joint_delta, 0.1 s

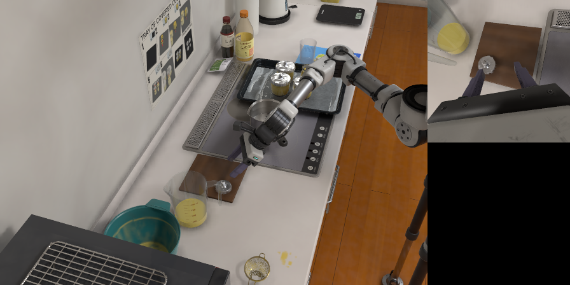R joints 45 96 -92 121 -119 63 61, 770 168 72, 58 26 -78, 42 -91 0, 65. Torso joints 605. Base. Camera 386 1210 1196, 29 -68 -67, -94 -35 -6

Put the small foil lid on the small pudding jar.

R452496487470492491498500 B500500500
